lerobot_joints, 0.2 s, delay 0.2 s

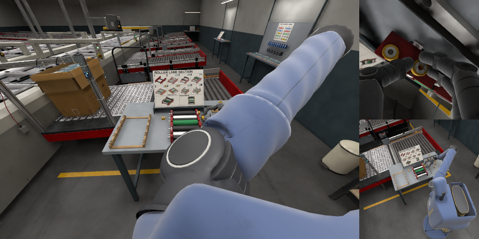R joints 59 131 -126 93 30 47 -46, 116 -944 50, 82 15 -55, -46 75 -48, 15, tips 0 -20 176, 15 9 174, -15 25 178. Torso joints 673. Base. Head -74 37. Camera 72 -94 653, 22 -77 -60, -96 -28 0
{"j1.pos": 58.9, "j2.pos": 131.2, "j3.pos": -125.9, "j4.pos": 92.5, "j5.pos": 30.1, "j6.pos": 47.4, "j7.pos": -45.8, "grip.pos": 10, "thumb_x.pos": 0.0, "thumb_y.pos": -20.5, "thumb_z.pos": 176.1, "index_x.pos": 15.2, "index_y.pos": 8.8, "index_z.pos": 174.4, "middle_x.pos": -15.2, "middle_y.pos": 24.9, "middle_z.pos": 178.4, "t1.pos": 672.9, "forward.pos": 0.0, "left.pos": 0.0, "turn_left.pos": 0.0, "pan.pos": -73.8, "tilt.pos": 36.7}

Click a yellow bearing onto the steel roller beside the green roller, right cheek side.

{"j1.pos": 58.9, "j2.pos": 131.1, "j3.pos": -125.8, "j4.pos": 92.5, "j5.pos": 30.0, "j6.pos": 47.2, "j7.pos": -45.7, "grip.pos": 2, "thumb_x.pos": 0.0, "thumb_y.pos": -13.4, "thumb_z.pos": 173.6, "index_x.pos": 15.2, "index_y.pos": 11.9, "index_z.pos": 175.6, "middle_x.pos": -15.2, "middle_y.pos": 10.8, "middle_z.pos": 174.1, "t1.pos": 672.9, "forward.pos": 0.0, "left.pos": 0.1, "turn_left.pos": 0.0, "pan.pos": -73.8, "tilt.pos": 36.7}
